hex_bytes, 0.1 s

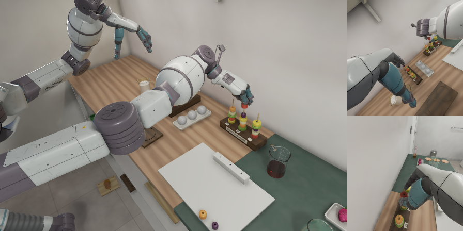R 235 557 811, 40 88 26, 55 0 -84, 17, tips 22 31 153, 23 85 155, 9 54 87. L -214 357 955, 0 100 0, -95 0 -32, 119, tips 21 14 152, 30 -130 154, 6 -130 154. Base. Camera 756, -7 60 80, 99 11 0

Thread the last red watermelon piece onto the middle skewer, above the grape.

801804807800800800DBE8008008008008008008007FA814800800800800800800000800800800800800800800800800800800800
